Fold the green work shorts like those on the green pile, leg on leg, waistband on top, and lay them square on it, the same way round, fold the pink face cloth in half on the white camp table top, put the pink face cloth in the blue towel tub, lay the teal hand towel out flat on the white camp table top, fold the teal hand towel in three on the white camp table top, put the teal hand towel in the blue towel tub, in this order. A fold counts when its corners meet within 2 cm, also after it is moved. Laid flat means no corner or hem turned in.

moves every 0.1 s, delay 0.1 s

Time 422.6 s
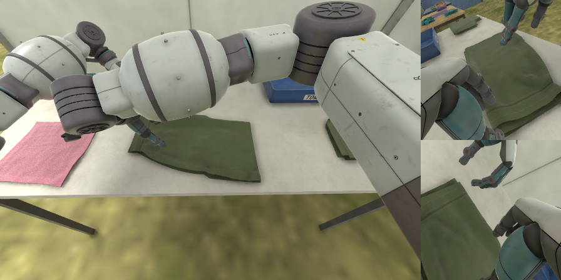C552 R454600341544589507489497599057t521507654i521616657m508554592e544532334 L422610385501597476401505516045t521475653i530409654m506409655e366566301 E500552

R459519507502502493500t500508500i500494499e448527492 L505505498
R463523506502502493500t500504500i500495498 L505507497
R465523506502501493500t500503500i500495499 L505507497
R468523506502501494500t500503500i500493500 L505507496
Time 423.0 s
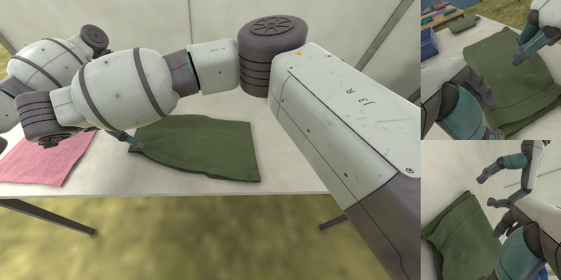C552 R437607344555583507493497600050t521513653i521612655m508554593e520539331 L424613384500597476401504517045t521475653i530409654m506409655e366568300 E500552

R471522506502501495500i500491500 L505506496
R475520506501501496500t500503500i500489500 L504506497
R479517504501500496500t500503500i500491500 L503505498
R488511503t500503500i500496500 L502503498
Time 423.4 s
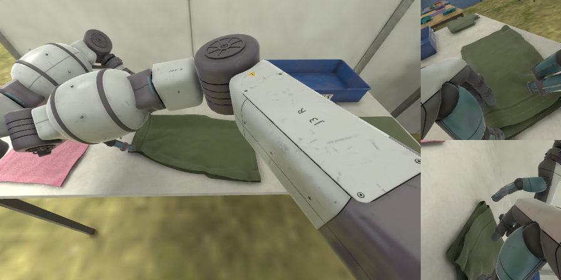C552 R425616346563578507495495600043t521516653i521603655m508554593e503544325 L426616383500597476401504516045t521475653i530409654m506409655e365569300 E500552

Rt500501500i500498500 L501501499
Rt500508499i501492499m500500497
Rt500501500i500499500m500500499
Rt500505500i500495500m500500499
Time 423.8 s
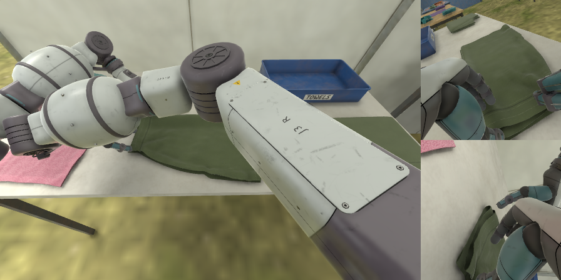C552 R422619347564576508495495600036t522519653i522597655m508554593e499546323 L426617382500597476401504516045t521475653i530409654m506409655e365570299 E500552

R500503499t500497500i500503500m500500502 L500503500500499500500
R500505499t500498500i500502500m500500501 L500505500501498500500
R501507500e502510500 L500507500501498500500
R501508500e501514499 L500508500501498501500
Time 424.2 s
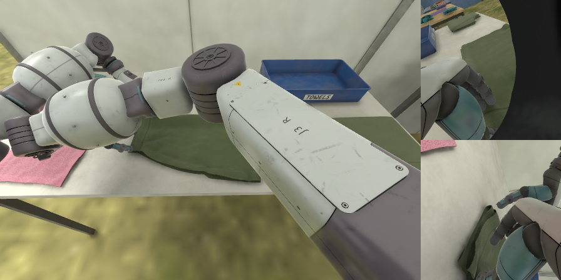C552 R422620347564576508495495600034t522520653i522596655m508554593e499547323 L426618382501597476401504515045t521475653i530409654m506409655e365570299 E500552

R501510500e502513499 L500510500502498501500
R500509500e501510499 L500510500502497500500
R501510500e502510499 L500511499501497500500
R500508500e502509499 L500509500502497501500
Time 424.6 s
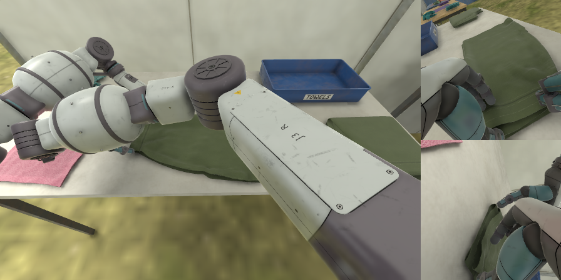C552 R422624347564576507495495600036t521519653i522597655m508554593e500552322 L426622382500598479401503512045t521475653i530409654m506409655e364572297 E500552

R501508500500500501500 L500507500502498501500
R501507499 L501507500501498500500
hold
R500501500
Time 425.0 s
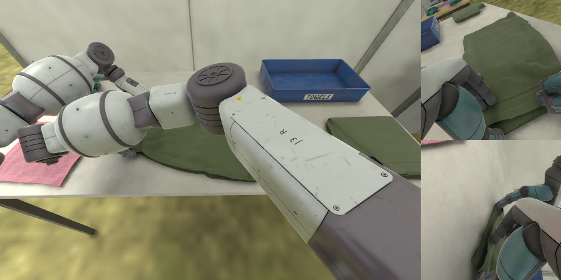C552 R423627347564577508495495600036t521519653i522597655m508554593e500555322 L426625382500598481400502508045t521475653i530409654m506409655e363573295 E500552

hold
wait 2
L500501500
R500501500 L500502500
R500502500 L500503500
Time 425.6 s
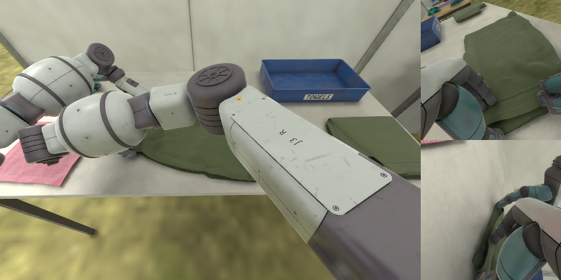C552 R423627347564577508495495600036t521519653i522597655m508554593e500555322 L427625382501598481400502508045t521475653i530409654m506409655e363573295 E500552

R500503500 L500503500
L500503500
R500502500 Lm500499500
L500502500
